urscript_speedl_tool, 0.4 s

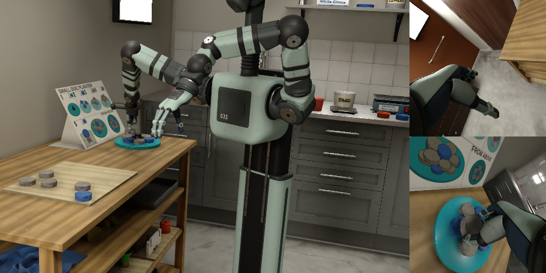R -325 469 2057, 1 100 0, -11 0 99, 31, tips 13 9 105, 12 68 105, 5 38 53, -8 36 47. L -84 271 1189, 0 100 0, 68 0 74, 81, tips 13 10 103, 18 -89 104, 3 -89 105, -11 -90 102. Base. Camera 549, 1 23 97, 100 -6 0

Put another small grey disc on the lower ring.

speedl(in_tool([0.001, 0.015, 0.062, 0.01, 0.02, 0.02]), a=5) # right
rq_move(205) # right
set_thumb([0.000, 0.000, 0.000]) # right
set_index([0.000, 0.000, 0.000]) # right
set_middle([0.000, 0.000, 0.000]) # right
set_ring([0.000, 0.000, 0.000]) # right
speedl(in_tool([0.000, 0.000, 0.000, 0.00, 0.00, 0.00]), a=5) # left
rq_move(0) # left
set_thumb([0.000, 0.000, 0.000]) # left
set_index([0.000, 0.000, 0.000]) # left
set_middle([0.000, 0.000, 0.000]) # left
set_ring([0.000, 0.000, 0.000]) # left
set_base([0.000, 0.000, 0.000])
